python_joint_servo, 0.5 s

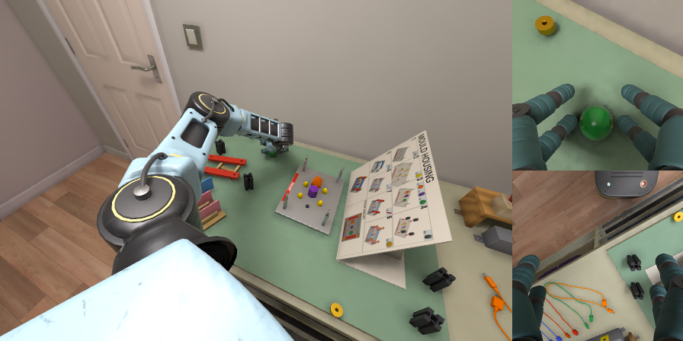R joints -23 129 43 126 127 -80 -35, 358 -201 301, 0 0 -100, 0 100 0, 112, tips 19 -66 131, 19 66 131, -19 66 131, -19 -66 131. L joints 87 61 -121 67 -126 51 5, 554 607 45, 30 57 -76, 89 -46 0, 45, tips 19 31 131, 19 -30 131, -19 -30 131, -19 30 131. Torso joints 704. Base. Head 56 45. Camera 99 68 607, 40 58 -71, 83 -56 0
right.servo_j([-0.401, 2.257, 0.757, 2.195, 2.218, -1.395, -0.614])
right.gripper.move(0.112)
right.move_thumb(0.019, -0.066, 0.131)
right.move_index(0.019, 0.066, 0.131)
right.move_middle(-0.019, 0.066, 0.131)
right.move_ring(-0.019, -0.066, 0.131)
left.servo_j([1.515, 1.061, -2.120, 1.164, -2.198, 0.882, 0.091])
left.gripper.move(0.045)
left.move_thumb(0.019, 0.031, 0.131)
left.move_index(0.019, -0.030, 0.131)
left.move_middle(-0.019, -0.030, 0.131)
left.move_ring(-0.019, 0.030, 0.131)
torso.move(0.704)
base.move(0.000, 0.000, 0.000)
head.move(0.974, 0.786)

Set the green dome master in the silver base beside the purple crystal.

left.servo_j([1.505, 1.056, -2.120, 1.158, -2.200, 0.875, 0.098])
left.gripper.move(0.046)
left.move_index(0.019, -0.031, 0.131)
left.move_middle(-0.019, -0.023, 0.131)
left.move_ring(-0.019, 0.022, 0.131)
